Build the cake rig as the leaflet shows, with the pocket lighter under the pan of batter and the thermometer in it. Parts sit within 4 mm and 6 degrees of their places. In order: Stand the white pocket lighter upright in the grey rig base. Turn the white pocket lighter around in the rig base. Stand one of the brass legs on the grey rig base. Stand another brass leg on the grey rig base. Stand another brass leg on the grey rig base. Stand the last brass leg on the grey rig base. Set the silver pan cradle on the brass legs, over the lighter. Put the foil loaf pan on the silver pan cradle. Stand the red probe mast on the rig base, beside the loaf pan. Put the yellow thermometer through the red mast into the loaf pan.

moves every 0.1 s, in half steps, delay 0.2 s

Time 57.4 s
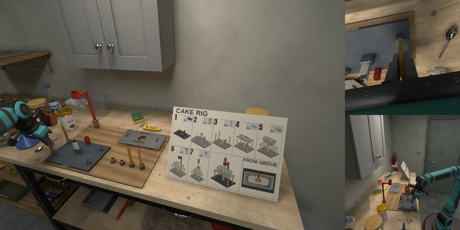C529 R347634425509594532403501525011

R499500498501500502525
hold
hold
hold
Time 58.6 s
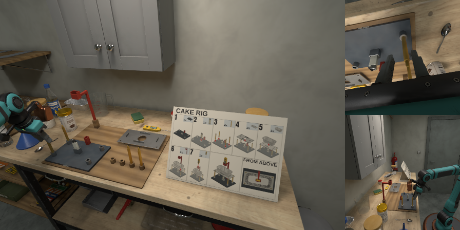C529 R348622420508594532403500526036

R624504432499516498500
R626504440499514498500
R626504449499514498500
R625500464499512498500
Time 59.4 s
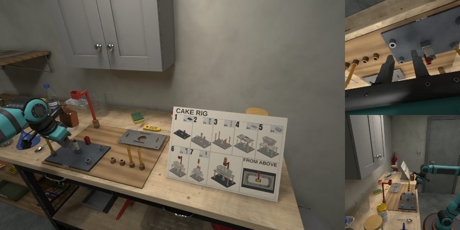C529 R388621402512594531408499540036

R642494492501508497500
R645494494499506498500
R646494494499506498500
R647494494499508498500
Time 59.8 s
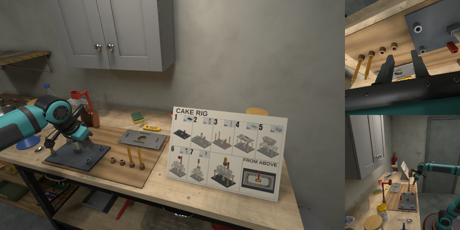C529 R411620401514594531410499544036

R645496494
R629506496501506497500
R595524504
R557530505501504497500
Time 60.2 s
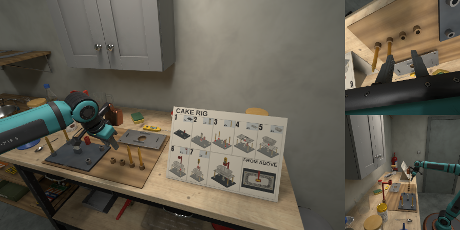C529 R435619400515594530412499547036

R526522506
hold
R502500499499500498500
hold
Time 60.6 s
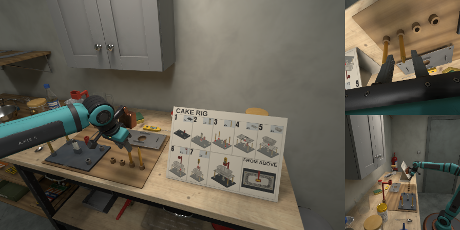C529 R445623401516594530413500549036

hold
R500516504
R503532510
R506548515
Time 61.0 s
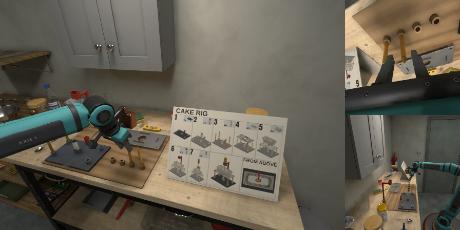C529 R445624401517594530413500549036

R507552517500500500486
R506552515
R507544512
R504530507
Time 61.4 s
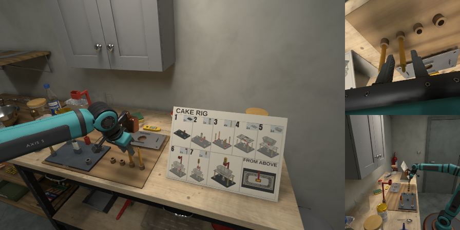C529 R446632403517594529413500549024

hold
hold
R499496498500500500478
hold
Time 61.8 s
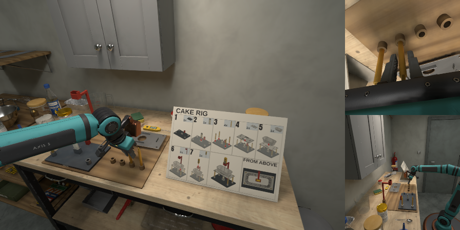C529 R447637405517594529413500549022

hold
R499498498
R499494498
R499474498
R497452499
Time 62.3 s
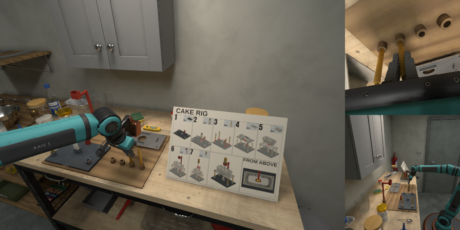C529 R447637405517594529413500549011

R485434506
R468432516
R435446536
R410464553
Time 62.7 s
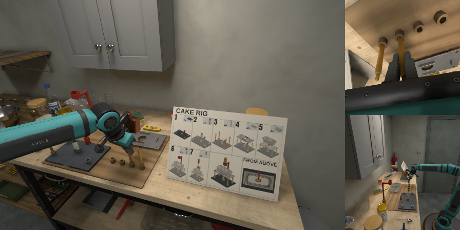C529 R447631405517594529413501549011

R392478565
R385484569
R383486570
R385488569
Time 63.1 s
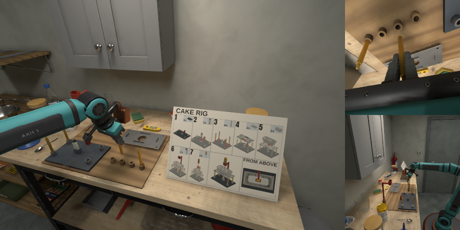C529 R434624413517594529413501549011

R389492567
R395498561
R422514544
R451528527
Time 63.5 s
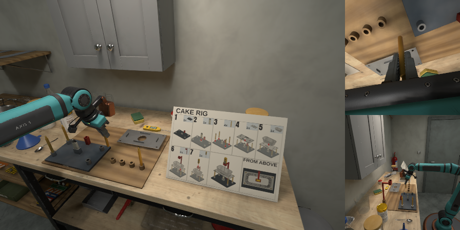C529 R415622425517594529413501549011

R479528512
hold
R499504498
hold
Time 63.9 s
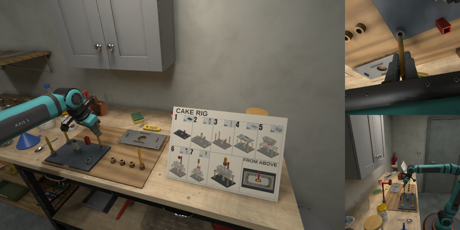C529 R404625431517594529413501549011

hold
hold
R501506497
R501516497
R501524497501500502500
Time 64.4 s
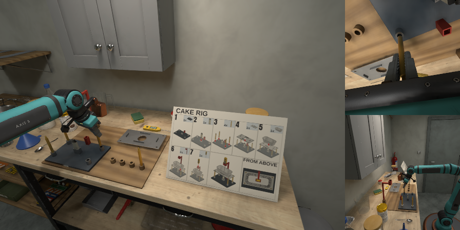C529 R404626431517594529413500549011

R499528498
R499528498
R499528498
R499518498
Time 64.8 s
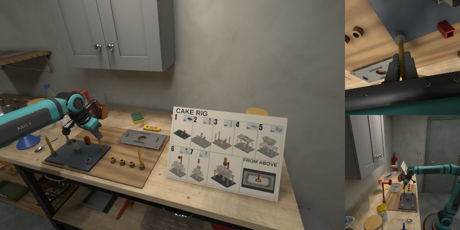C529 R404630431516594530413500549011

hold
hold
hold
R499500498500500500525
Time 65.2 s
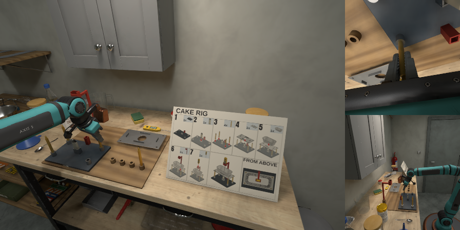C529 R404634431516594529413500549011

hold
hold
hold
R497484495
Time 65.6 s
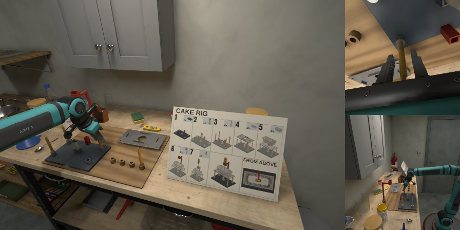C529 R404634431516594529413500549036

R493460488
R493434474
R498416460
R522422444
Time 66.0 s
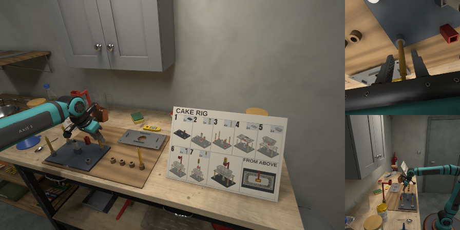C529 R404632431516594529413500549036

R553446427
R583472415502502499500
R599488411
R609494412
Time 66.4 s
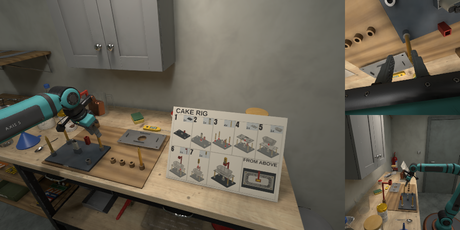C529 R407620423516594530413500549036

R615496419
R620498428
R625500436499502498500
R630504445
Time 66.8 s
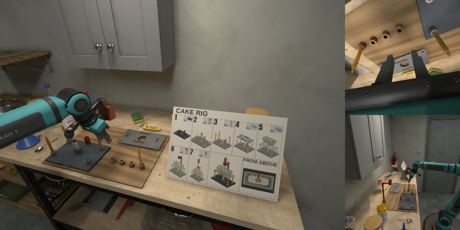C529 R424618409516594531413499549036

R631506451
R614514465
R581528481
R545532495
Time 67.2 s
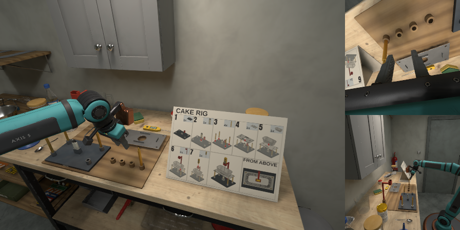C529 R446619399516594531413499550036

R519524501
hold
hold
hold
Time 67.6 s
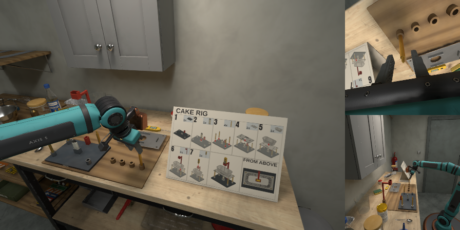C529 R456623397516594530413499550036

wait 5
R500514504
R503532510
R506548515
R509552516499502498486
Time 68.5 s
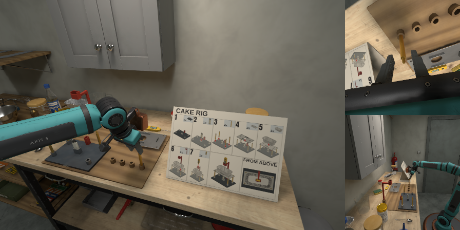C529 R457624397517594530413500550036

R508550514
R507542512
R504528507
hold
